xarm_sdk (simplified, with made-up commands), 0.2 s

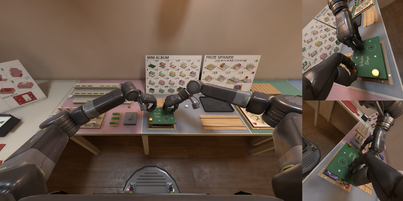R 455 -117 75, 1 0 -100, 0 100 0, 9, tips 15 35 124, 24 58 126, 6 59 125, -10 40 66, -22 39 59. L 473 6 77, 0 1 -100, -51 86 1, 10, tips 15 -35 123, 23 -61 125, 6 -58 124, -10 -40 61, -21 -40 56. Base. Head 0 47. Camera 84 0 603, 66 0 -75, 0 -100 0
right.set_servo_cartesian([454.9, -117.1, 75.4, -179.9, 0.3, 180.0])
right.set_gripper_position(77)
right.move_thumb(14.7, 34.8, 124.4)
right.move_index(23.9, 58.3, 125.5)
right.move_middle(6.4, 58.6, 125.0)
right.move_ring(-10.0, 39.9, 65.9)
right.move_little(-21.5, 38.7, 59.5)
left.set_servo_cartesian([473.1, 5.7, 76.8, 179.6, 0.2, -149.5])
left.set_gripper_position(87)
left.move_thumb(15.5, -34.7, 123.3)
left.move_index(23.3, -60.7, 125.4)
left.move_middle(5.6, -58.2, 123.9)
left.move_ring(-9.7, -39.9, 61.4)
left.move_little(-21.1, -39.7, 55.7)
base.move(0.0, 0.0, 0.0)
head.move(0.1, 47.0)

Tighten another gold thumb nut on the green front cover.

right.set_servo_cartesian([454.0, -118.1, 70.0, -179.8, 0.1, 180.0])
right.set_gripper_position(58)
right.move_thumb(16.7, 36.8, 124.4)
right.move_index(23.7, 57.6, 125.4)
right.move_middle(6.4, 58.7, 125.1)
right.move_little(-21.1, 38.8, 59.4)
left.set_servo_cartesian([473.0, 4.9, 76.7, 180.0, -0.1, -168.5])
left.set_gripper_position(0)
left.move_thumb(18.3, -61.2, 110.9)
left.move_index(21.2, -44.3, 118.7)
left.move_middle(5.6, -47.1, 118.4)
left.move_ring(-9.7, -39.9, 58.4)
left.move_little(-21.1, -40.2, 53.8)
base.move(-0.2, 0.0, 0.0)
